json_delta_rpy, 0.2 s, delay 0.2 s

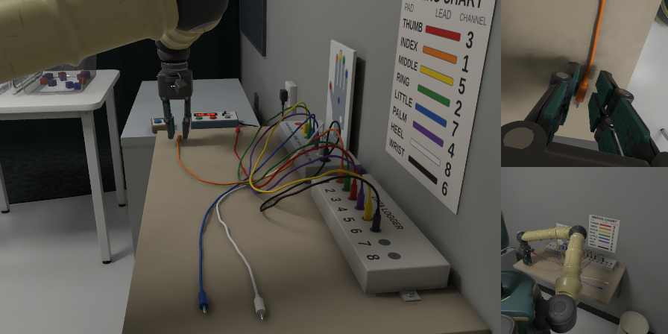R 749 156 837, 0 0 -100, -85 53 0, 23. Base. Camera 242 -920 1219, 52 76 -38, 83 -56 0

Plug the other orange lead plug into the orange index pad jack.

{"arm": {"position": {"x": -0.2, "y": -0.1, "z": -4.4}}}
